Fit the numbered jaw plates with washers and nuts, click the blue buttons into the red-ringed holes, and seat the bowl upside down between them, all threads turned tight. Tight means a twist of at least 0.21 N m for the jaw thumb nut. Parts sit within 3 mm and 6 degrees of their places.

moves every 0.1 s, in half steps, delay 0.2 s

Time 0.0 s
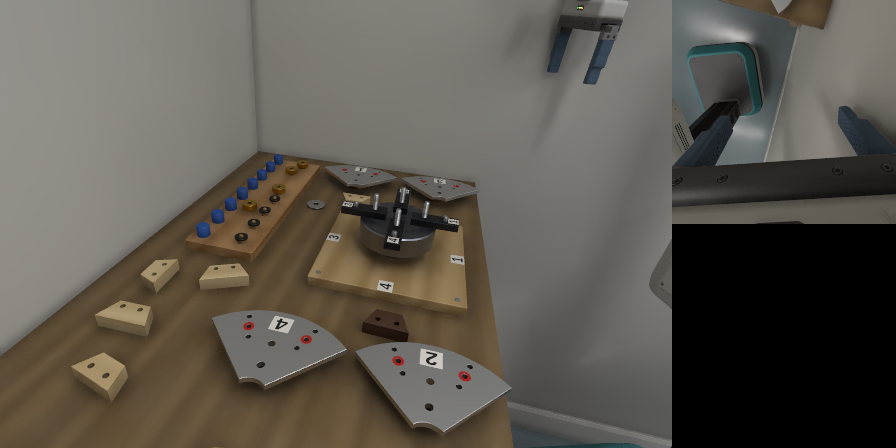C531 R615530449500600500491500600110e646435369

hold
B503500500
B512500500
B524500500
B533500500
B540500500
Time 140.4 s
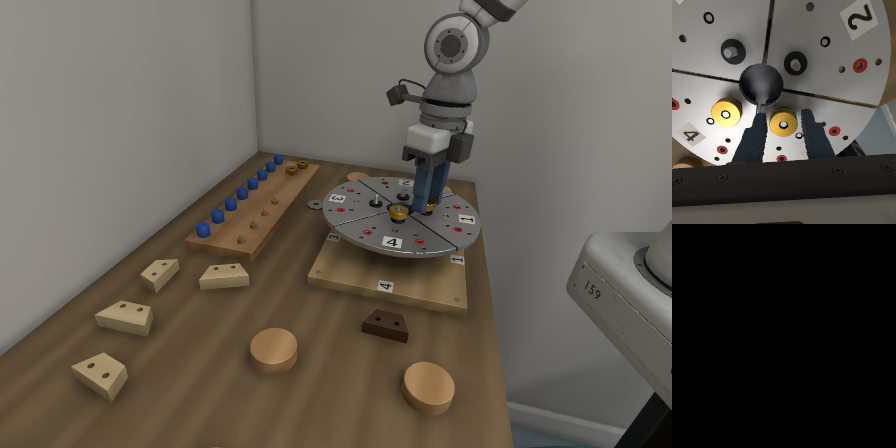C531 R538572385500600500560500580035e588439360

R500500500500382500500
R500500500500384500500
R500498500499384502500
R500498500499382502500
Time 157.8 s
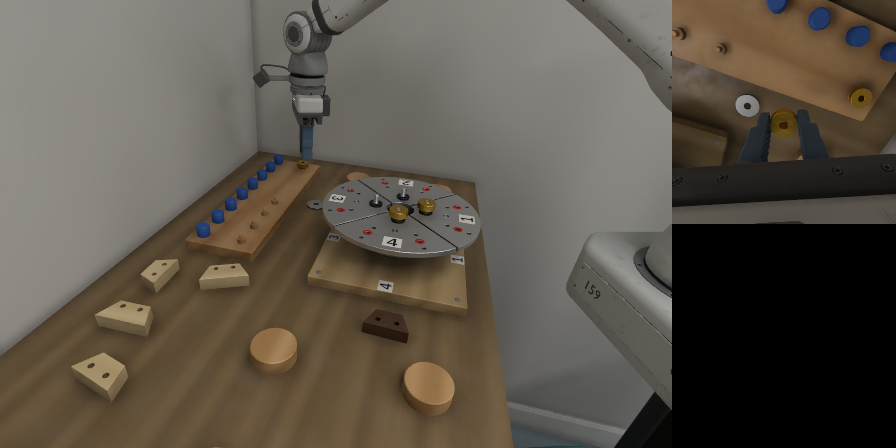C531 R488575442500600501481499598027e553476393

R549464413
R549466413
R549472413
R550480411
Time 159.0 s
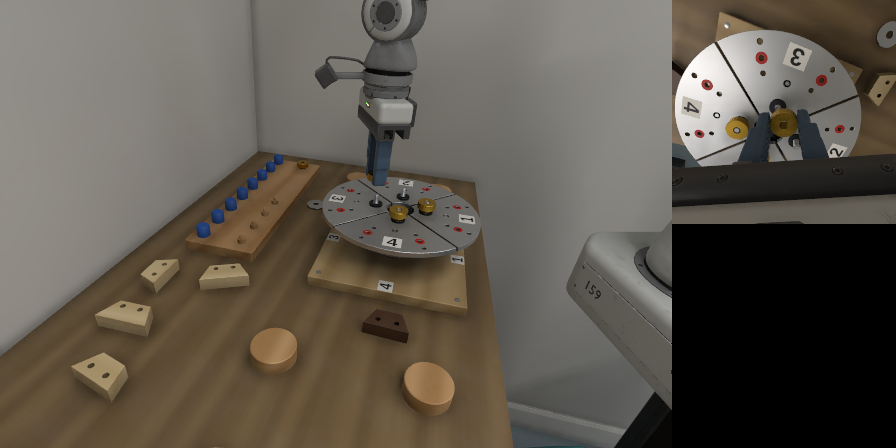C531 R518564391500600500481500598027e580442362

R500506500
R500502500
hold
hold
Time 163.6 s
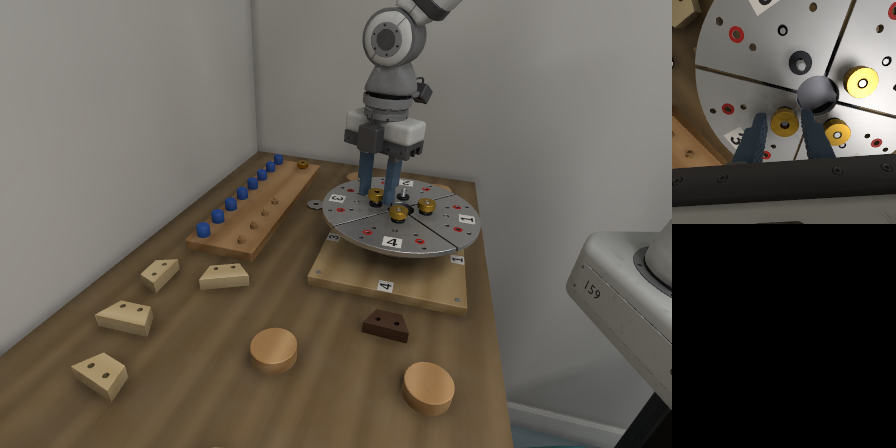C531 R519571390500600500584500446035e576444363

R500500500500382500500
R500500500500382500500
R500500500500382500500
R500500500500382500500
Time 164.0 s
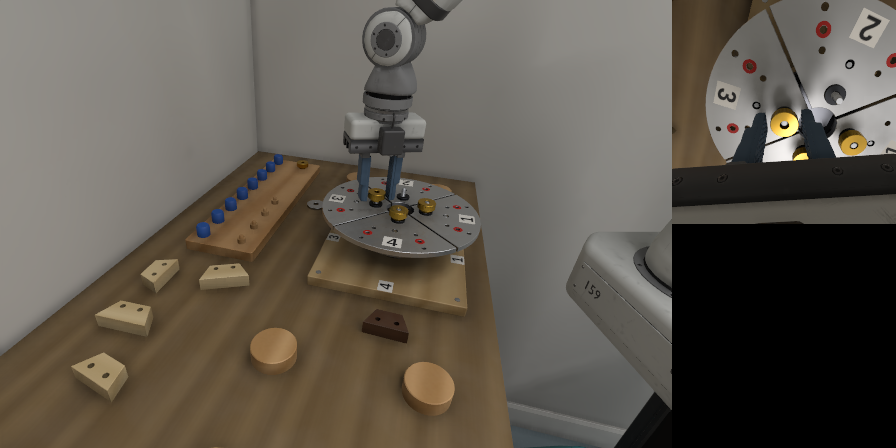C531 R519571390500600500595500531035e576444363

R500498500500382500500
R500498500500384500500
R500500500498384499500
R500500500498382499500
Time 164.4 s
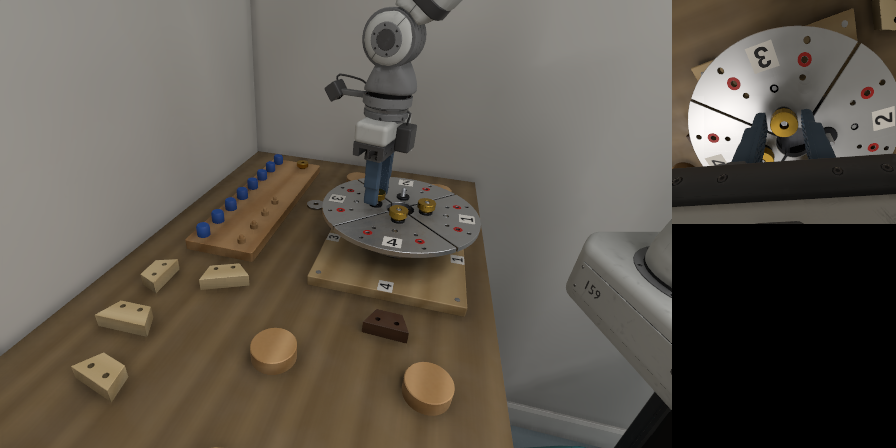C531 R519571390500600500536500593035e576444363

R500500500500382500500
R500500500499382502500
R501500498499382502500
R502500501500382500500
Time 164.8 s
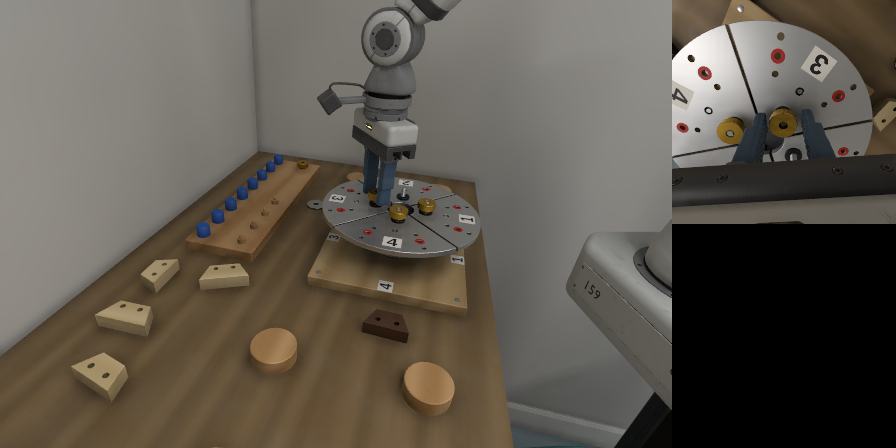C531 R519571390500600500450500587035e576444363

R502498501500382500500
R500498500500384500500
R500500500499384502500
R500500500499382502500
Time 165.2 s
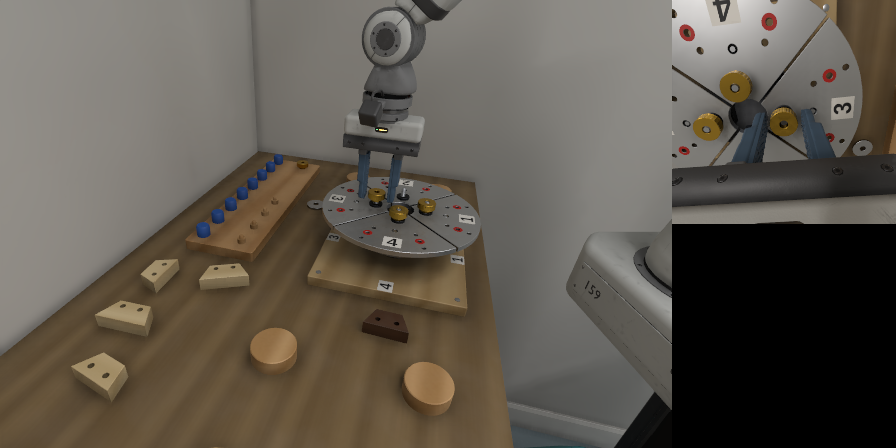C531 R519571390500600500401500516035e576444363

R500500500500382500500
R500500500500390500500
R500500500499432502500
R500500500499476502500
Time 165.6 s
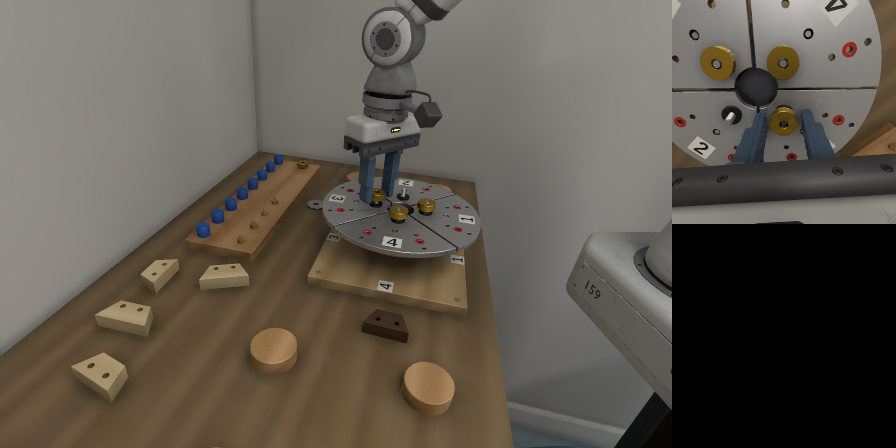C531 R519571390500600500425500434035e576444363

hold
hold
R500500500500508500465
R500498500500522500500
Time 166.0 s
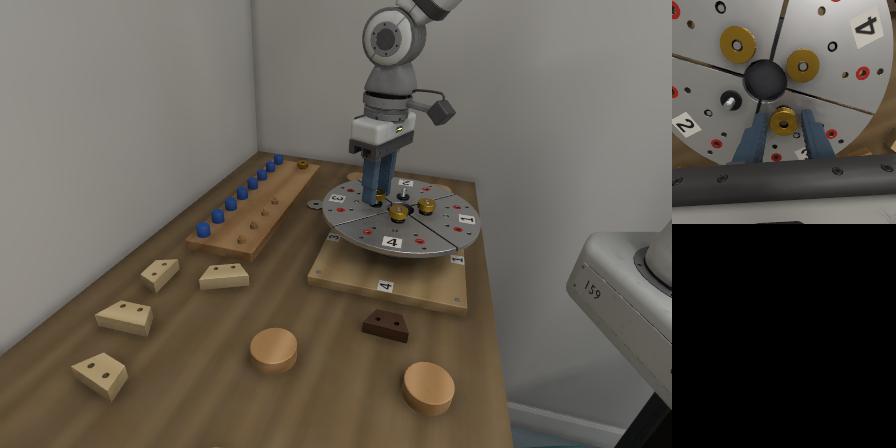C531 R519571390500600499440499420035e576444363

R500498500501558498500
R500500500501596498500
R500500500500614500500
R500500500500618500500
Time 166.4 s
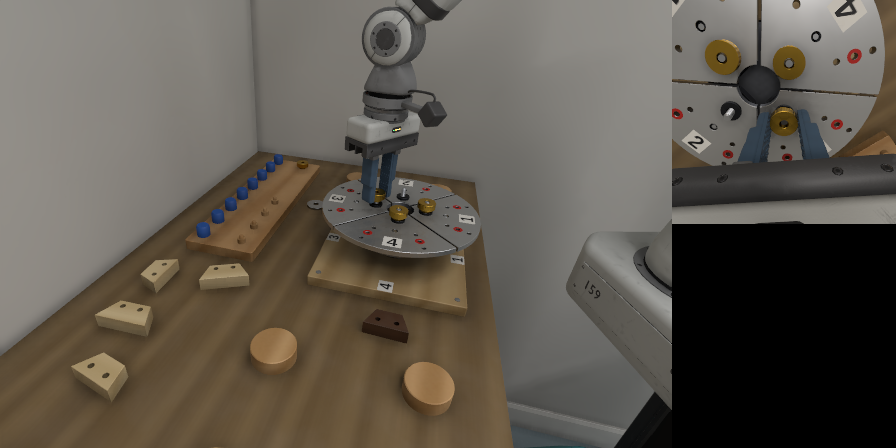C531 R519571390500600500418500443027e576444363

R500500500501618498500
R500500500501618498500
R498500499501618498500
R498500499501618498500
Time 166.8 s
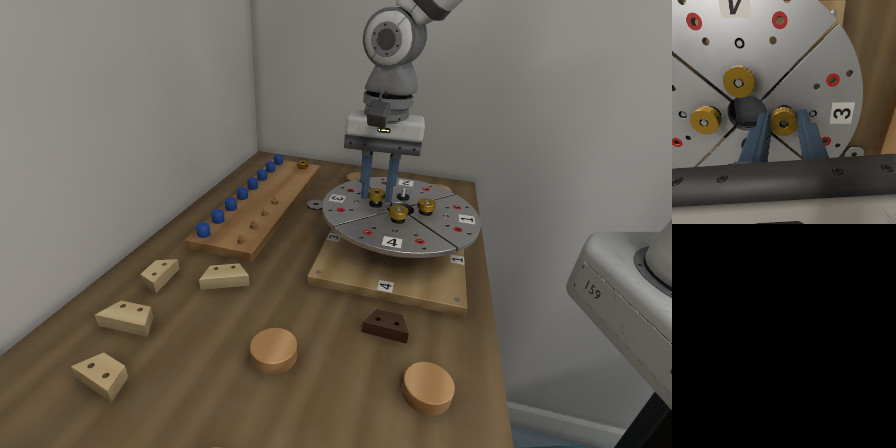C531 R519571390500600500404500527026e576444363

R498500499500618500500
R498500499500618500500
R498500499500618500500
R497500501500618500500
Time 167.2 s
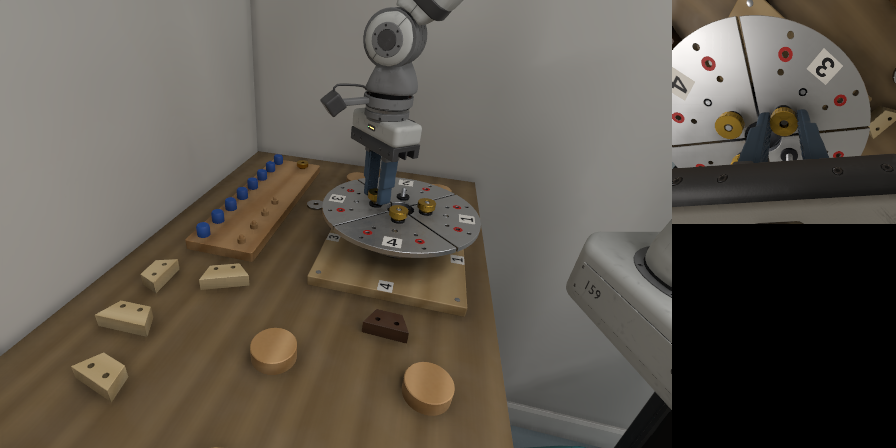C531 R519571390500600500461500592026e576444363

R497500501500618500500
R497500501500618500500
R497500501500618500500
R499500502500618500500
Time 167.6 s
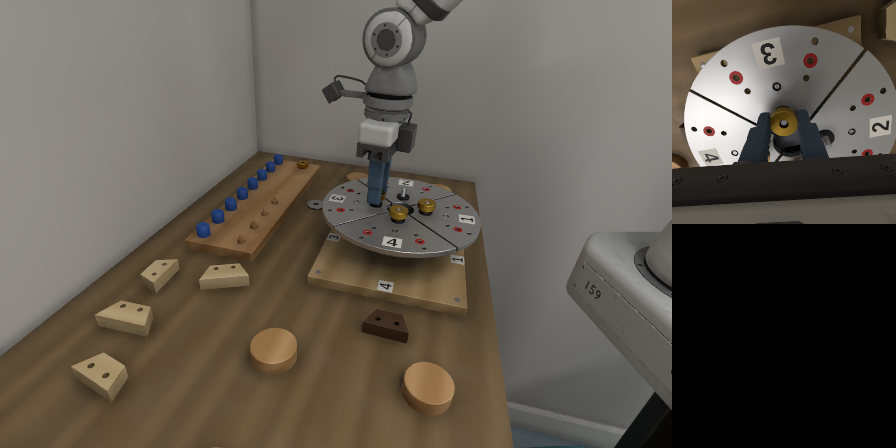C531 R519571390500600500547500588026e576444363

R499500502500618500500
R499500502500618500500
R499500502500618500500
R499500502501618498500
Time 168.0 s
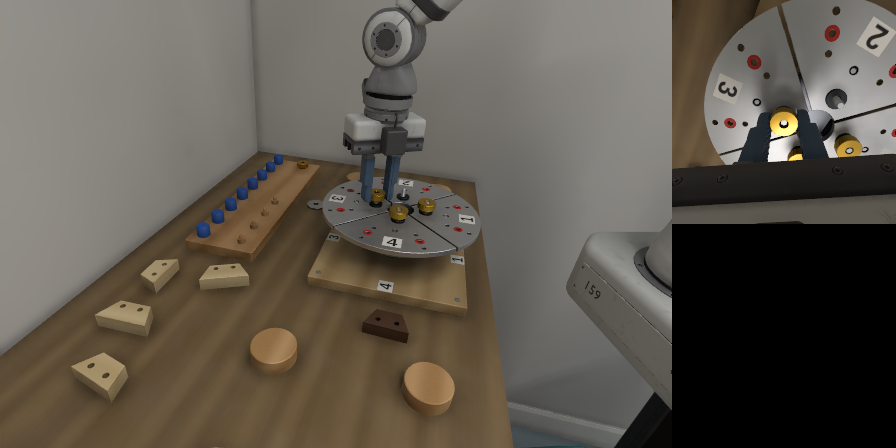C531 R519571390500600499598500519026e576444363

R499500502501618498500
R499500502501618498500
R499500502501618498500
R500500500500618500500
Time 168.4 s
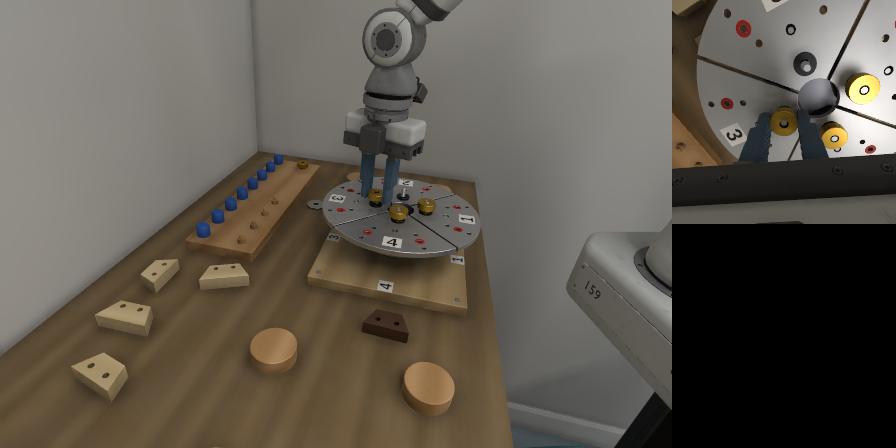C531 R519571390500600500576500436026e576444363

R500500500500618500500
R500500500501610498500
R500500500500570500500
R500500500500526500500
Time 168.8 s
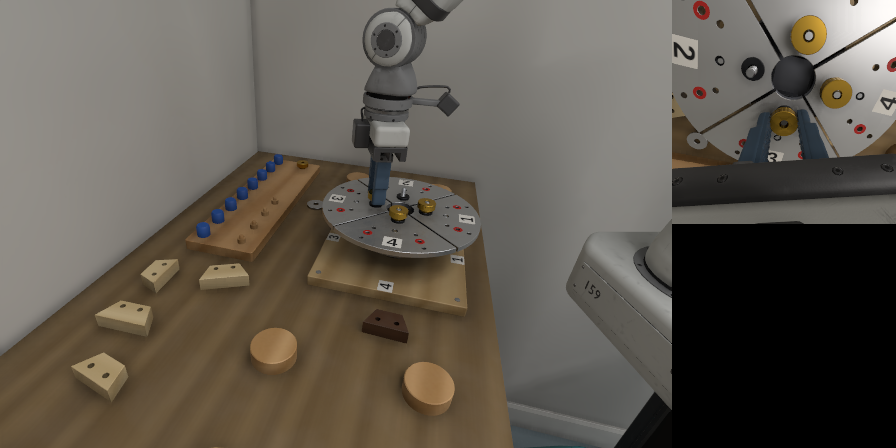C531 R519571390500600500499500400026e576444363

hold
hold
R500500500500492500510
R500500500500478500509
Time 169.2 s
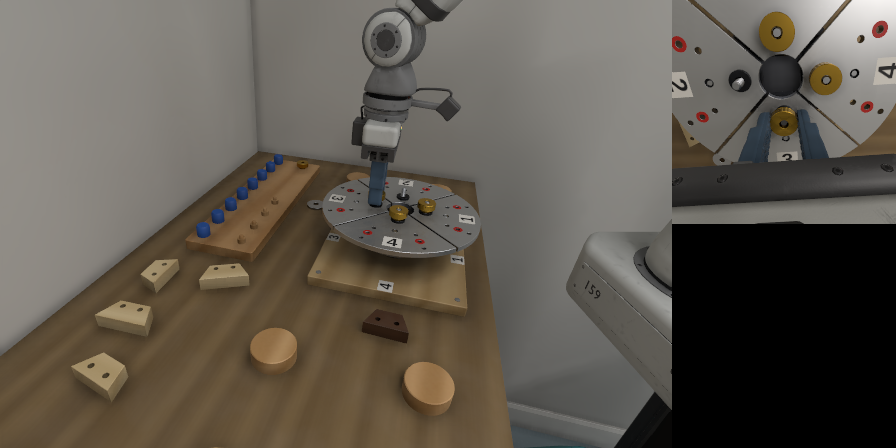C531 R519571390500600500478500402026e576444363

R500500500500442500500
R500500500500404500500
R500500500500386500500
R500500500500382500500
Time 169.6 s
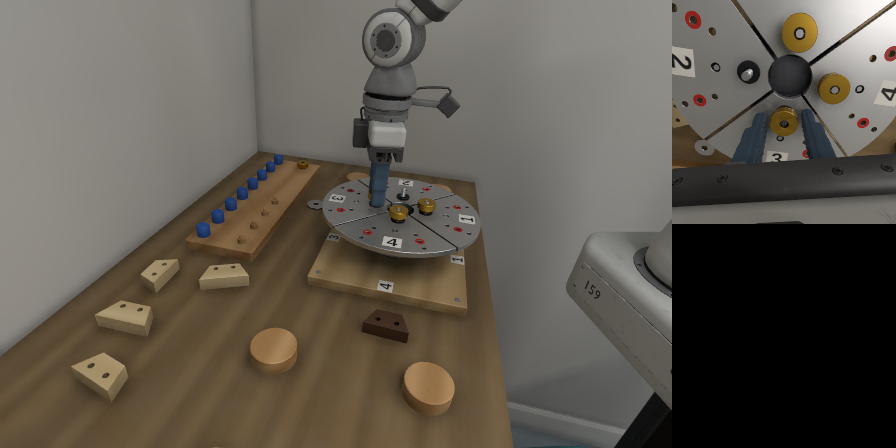C531 R519571390500600500509500400035e576444363

R500500500499382502500
R500498500499382502500
R502498501500382500500
R500500500500382500500
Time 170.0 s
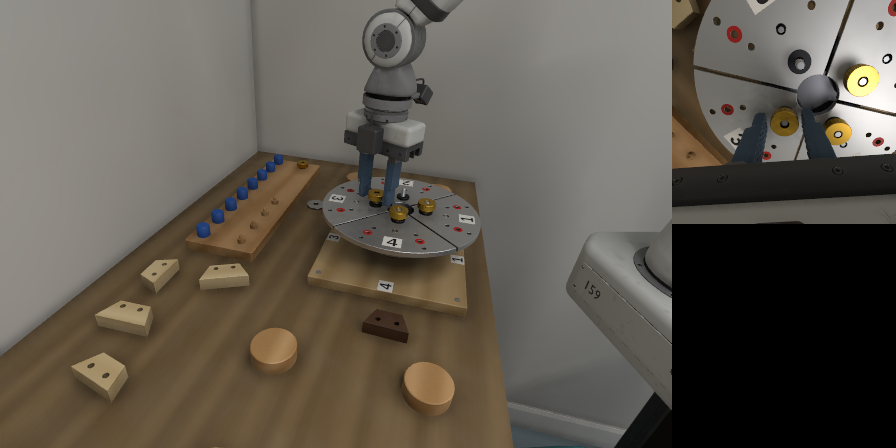C531 R519571390499600500583500444035e576444363

R500500500500382500500
R500500500500382500500
R500500500500384500500
R500500500500384500500
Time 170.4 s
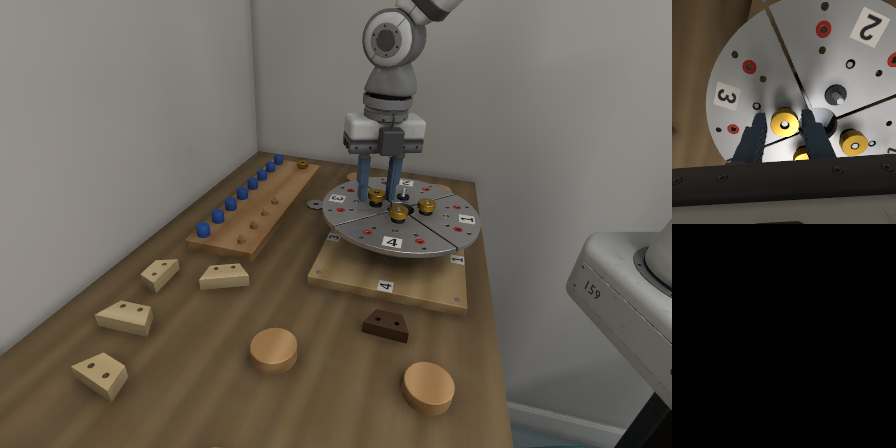C531 R519571390500600500595500530035e576444363

R500500500500382500500
R500498500500382500500
R500498500500382500500
R500500500500382500500
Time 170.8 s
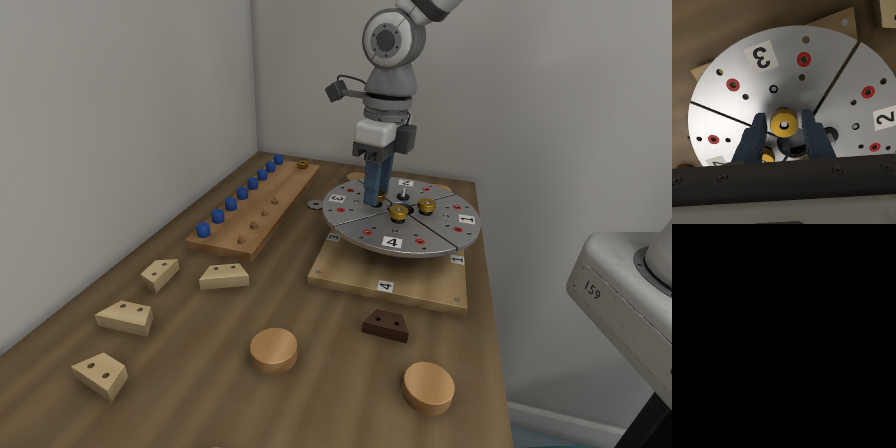C531 R519571390500600500537500593035e576444363

R500500500500382500500
R500500500500382500500
R500500500500382500500
R500500500500382500500
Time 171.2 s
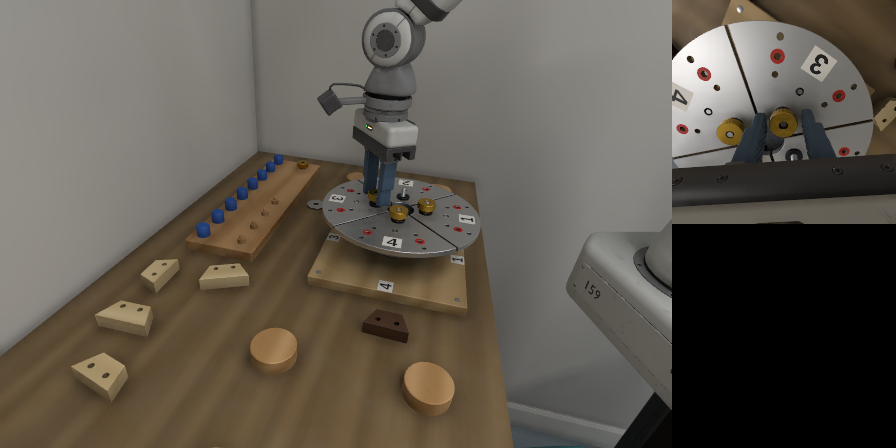C531 R519571390500600500451500587035e576444363

R500500500499382502500
R500500500499382502500
R502498501500384500500
R502498501500384500500
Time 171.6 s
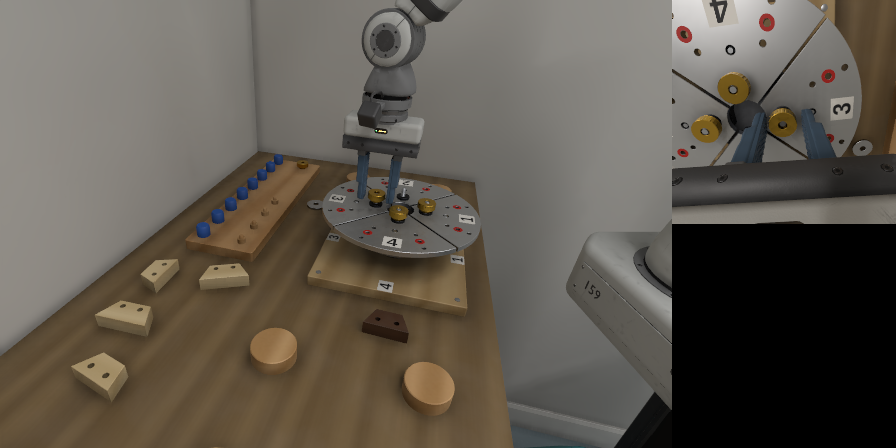C531 R519571390500600500401500516035e576444363

R500500500500382500500
R500500500500390500500
R500500500500432500500
R500500500499476502500
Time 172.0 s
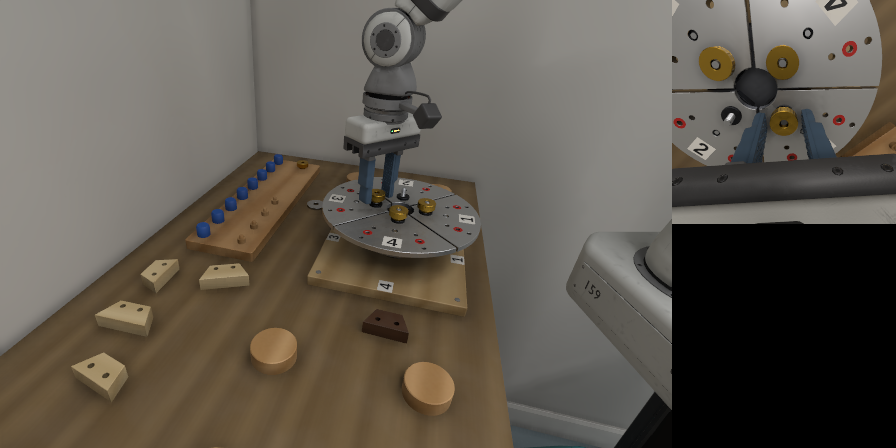C531 R519571390500600500424500434035e576444363

hold
R500500500500500500500
hold
R500500500500502500465
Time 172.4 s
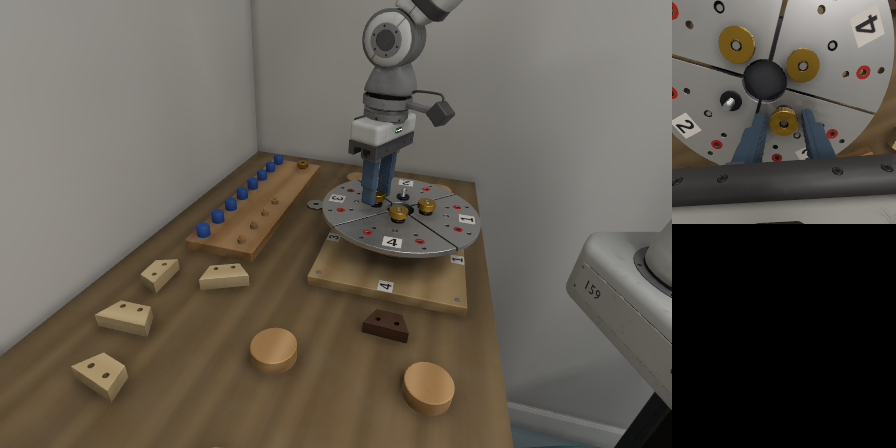C531 R519571390500600500439499421035e576444364

R500498500500508500500
R500498500500520500500
R500500500500558500500
R501500498500596500500
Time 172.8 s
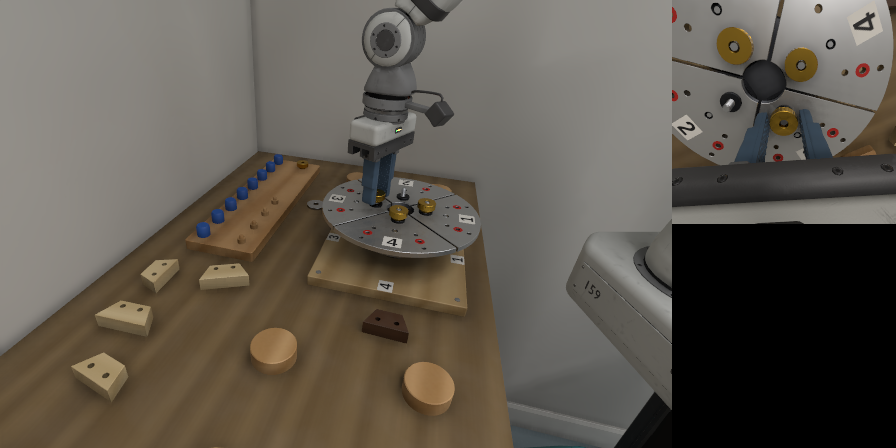C531 R519571390500600500436500423027e576444364

R501500498501614498500
R501500498501618498500
R499500497500618500500
R498500499500618500500
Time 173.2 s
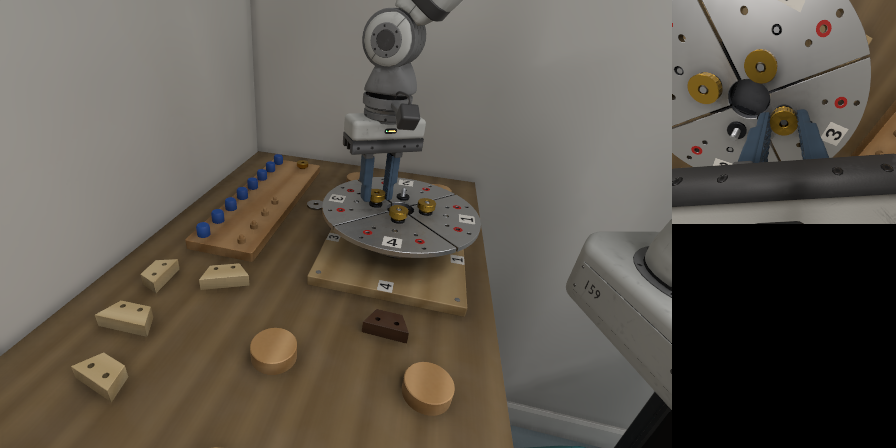C531 R519571390500600500401500484026e576444363

R498500499500618500500
R498500499500618500500
R498500499500618500500
R498500499500616500500
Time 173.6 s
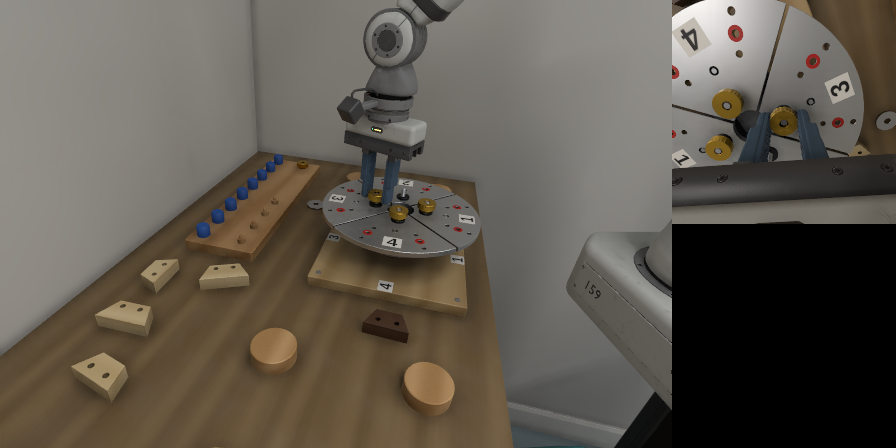C531 R519571390500600500426500567026e576444363

R498500499500616500500
R497500501500618500500
R497500501498618499500
R497500501500618500500
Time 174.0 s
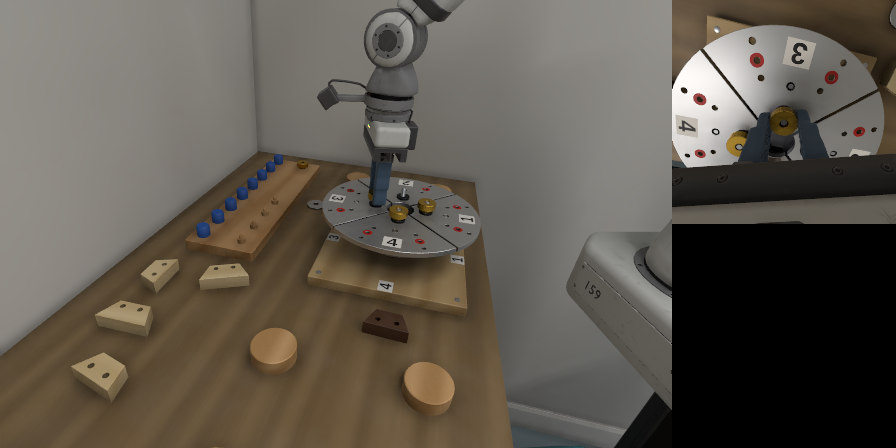C531 R519571390500600500516500599026e576444363

R497500501500618500500
R497500501500618500500
R499500502500618500500
R499500502500618500500
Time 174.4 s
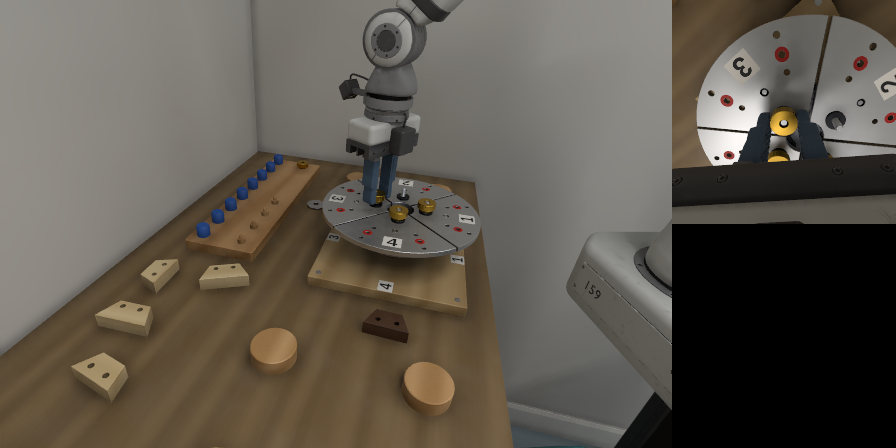C531 R519571389500600500581500559026e576444363

R499500502501618498500
R499500502501618498500
R499500502501618498500
R499500502501618498500
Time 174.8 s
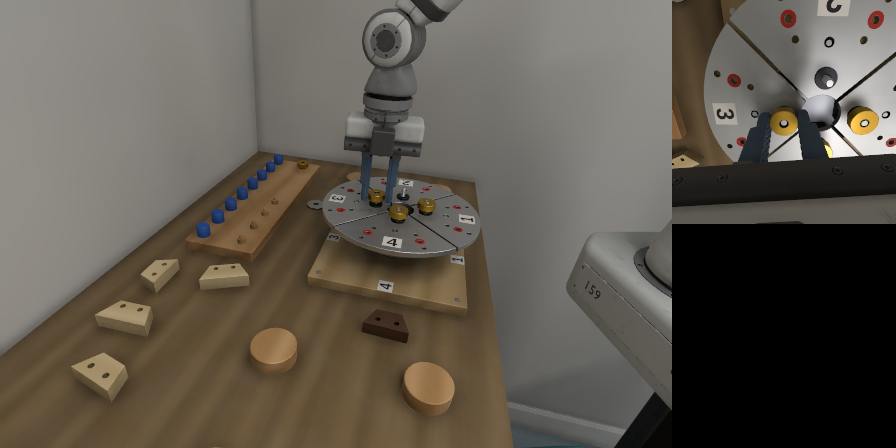C531 R519571389500600499597500475026e576444364

R501500503501618498500
R501500503500618500500
R502500501500618500500
R502500501501608498500
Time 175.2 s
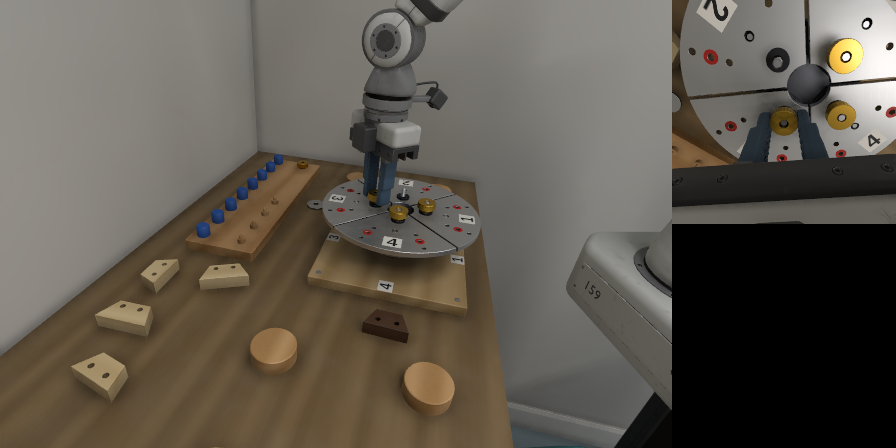C531 R519571390500600500541500409026e576444364

R502500501501568498500
hold
R500500500500504500500
hold
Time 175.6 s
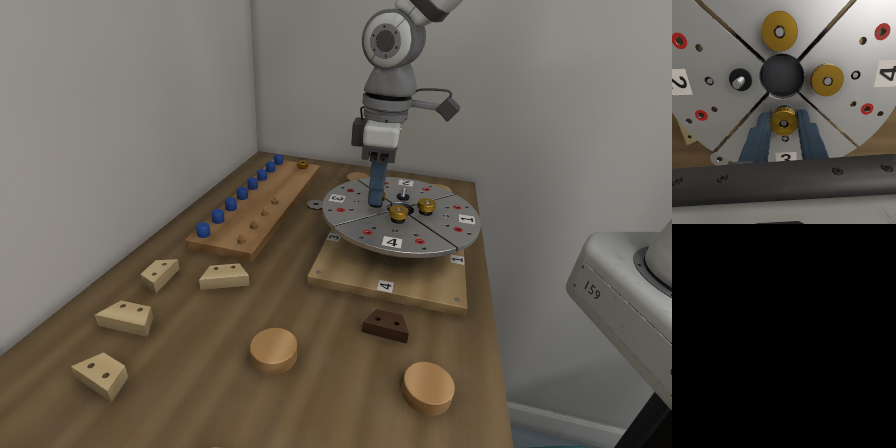C531 R519571390500600500479500402026e576444364

hold
R500500500500492500510
R500500500500480500509
R500500500500442500500
R500500500500402500500
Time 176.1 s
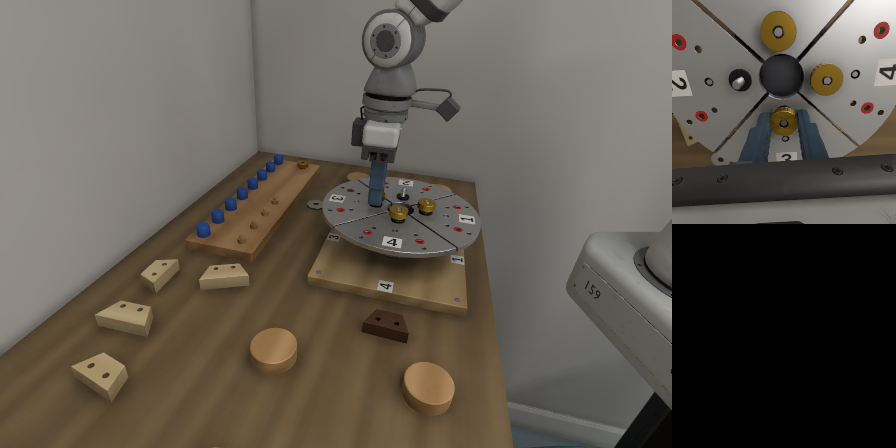C531 R519571390500600500481500402026e576444364

R500500500500386500500
R500500500500384500500
R500500500499382502500
R500500500499382502500
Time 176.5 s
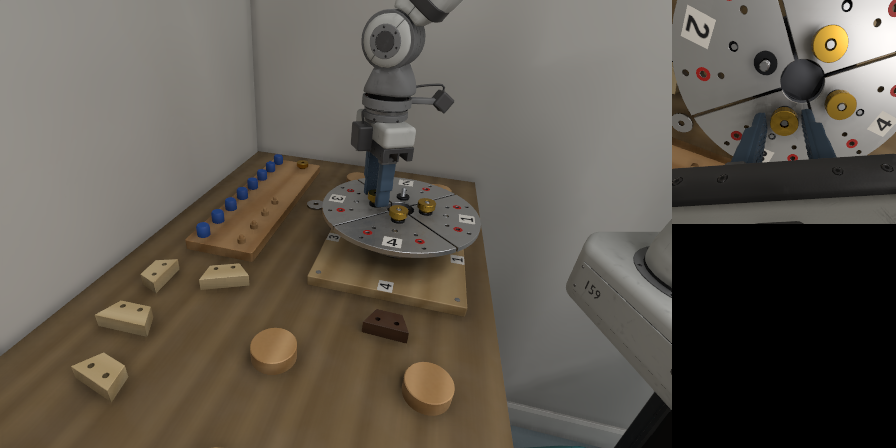C531 R519572390500600500542500409035e576445363

R502498501500382500500
R502498501500382500500
R500500500500382500500
R500500500500384500500
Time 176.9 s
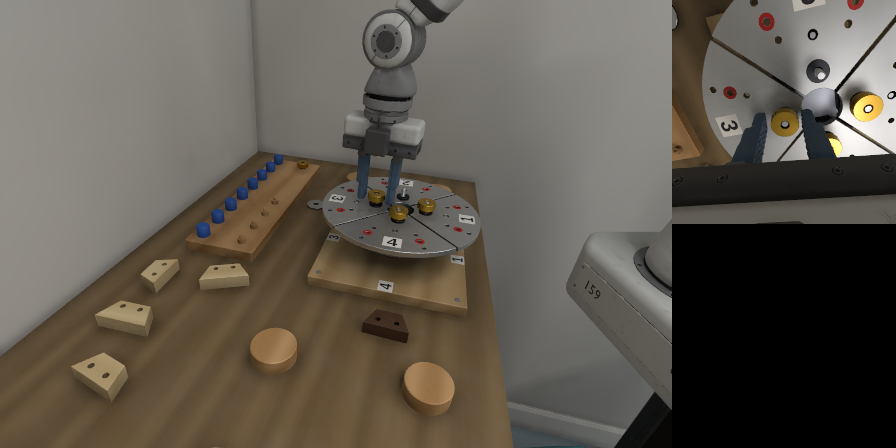C531 R519572390500600500597500475035e576444364

R500500500500384500500
R500500500500382500500
R500500500500382500500
R500500500500382500500
